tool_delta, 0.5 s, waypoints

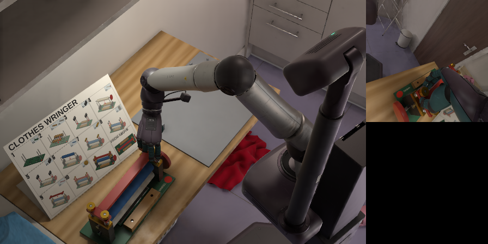R -84 1359 972, -1 100 0, -7 0 -100, 29, tips 15 25 124, 23 69 125, 6 69 125, -10 40 66, -22 40 59. Base. Camera 1534, 0 78 63, 100 0 0

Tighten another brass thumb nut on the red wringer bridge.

R501499501499501451501t500500500i500500500m500500500r500500500l500500499 B500500500
